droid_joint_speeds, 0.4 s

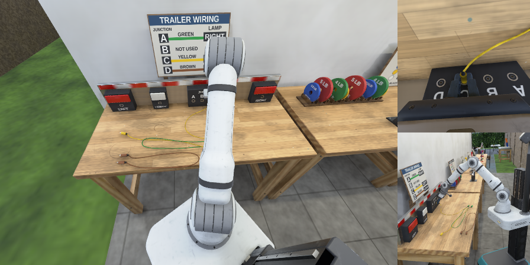R joints 42 38 97 19 16 -28, 580 -435 59, 43 -26 -86, 52 85 0, 13. Torso joints 477. Base. Head -37 49. Camera -13 103 656, 53 -39 -75, -60 -80 0

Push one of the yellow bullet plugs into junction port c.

[0.00, 0.01, -0.02, -0.02, 0.01, 0.02, 0.71, 0.000, 0.000, 0.000, 0.000, 0.00, 0.00]
